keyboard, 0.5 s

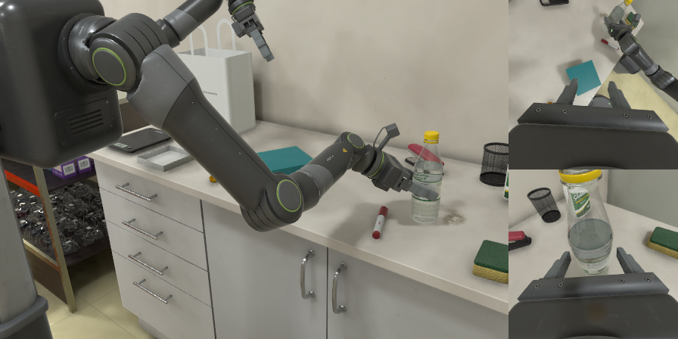R 369 484 1005, 87 49 4, 4 1 -100, 88. L 23 202 1254, 43 84 -33, -15 -30 -94, 58. Camera 571, -2 39 92, 100 5 0

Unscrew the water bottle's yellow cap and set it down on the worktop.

R> a15 r69 s1 k1 j19
